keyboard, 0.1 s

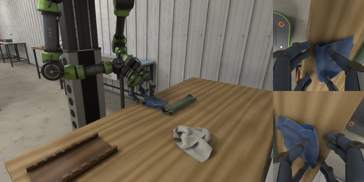R 25 388 942, 32 94 -11, -89 34 31, 34, tips 0 -26 146, 12 25 146, -12 25 147. L 75 389 1021, 29 94 -19, 78 -35 -53, 35, tips 0 26 146, 12 -25 147, -12 -26 147. Base. Camera 1279, 0 34 94, 100 1 0

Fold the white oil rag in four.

R> a2 w2 L> a1 w1 x1
